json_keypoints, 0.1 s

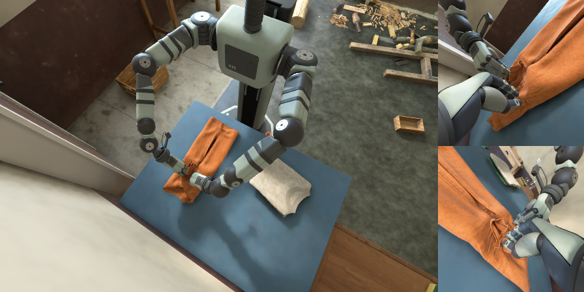R 581 -33 861, 2 13 -99, 7 99 13, 0, tips 15 40 101, 18 50 106, 6 47 105, -11 41 102. L 587 62 861, 0 -9 -100, -8 99 -9, 4, tips 13 -31 105, 18 -48 105, 3 -48 106, -11 -48 102. Base. Camera 690 267 1748, -30 -23 -93, -51 86 -5
{"right": {"points": [579.0, -48.8, 980.3, 580.3, -42.8, 860.1, 581.7, -23.0, 862.7], "thumb": [15.2, 40.0, 101.2], "index": [18.1, 50.2, 106.1], "middle": [5.8, 46.7, 105.1], "ring": [-10.6, 41.2, 101.9]}, "left": {"points": [587.2, 72.3, 980.8, 586.4, 73.8, 860.2, 588.4, 49.7, 862.4], "thumb": [12.7, -30.9, 104.6], "index": [17.6, -47.8, 105.4], "middle": [3.4, -47.8, 105.5], "ring": [-10.8, -48.2, 102.5]}, "base": [0.0, 0.0, 0.000]}

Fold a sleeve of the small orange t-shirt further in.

{"right": {"points": [579.0, -48.7, 980.5, 580.3, -42.7, 860.3, 581.6, -22.9, 862.9], "thumb": [18.2, 67.5, 82.5], "index": [16.1, 25.1, 93.8], "middle": [3.9, 35.8, 99.5], "ring": [-10.6, 41.1, 101.9]}, "left": {"points": [587.1, 72.4, 975.4, 586.3, 73.8, 854.8, 588.3, 50.1, 856.9], "thumb": [12.2, -30.9, 104.5], "index": [17.5, -47.4, 104.6], "middle": [3.4, -47.7, 105.6], "ring": [-10.9, -48.2, 102.5]}, "base": [0.1, 0.0, 0.000]}
